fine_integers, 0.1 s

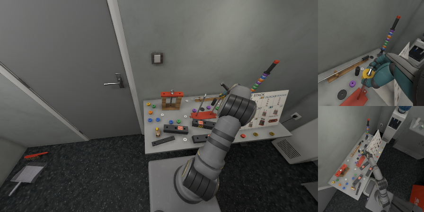R 543 -390 250, 44 17 -88, 37 -93 0, 26, tips 13 18 105, 18 55 106, 3 57 105. Base. Camera 17 149 790, 66 -8 -75, -12 -99 0
54277,-39050,24961,-29098,-5559,-7358,2564,1259,1764,10453,1816,5505,10553,310,5672,10469,0,0,0

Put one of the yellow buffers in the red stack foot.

54239,-39090,19080,-29105,-5541,-7368,1038,1352,2776,10268,1769,4892,10361,345,5279,10319,1,-2,0
